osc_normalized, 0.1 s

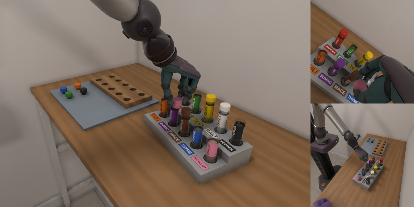R 563 -76 162, 0 0 -100, 99 -10 0, 19, tips 16 30 124, 24 64 125, 5 64 125, -10 42 56, -22 42 51. Base. Camera 184 -438 435, 57 67 -48, 77 -64 2

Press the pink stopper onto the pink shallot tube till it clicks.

[0.024, -0.145, -0.006, 0.000, 0.000, 0.000, 0.91, 0.000, 0.000, 0.000, 0.000, 0.000, 0.000, 0.000, 0.000, 0.000, 0.000, 0.000, 0.000, 0.000, 0.000, 0.000, 0.000, 0.000, 0.000]
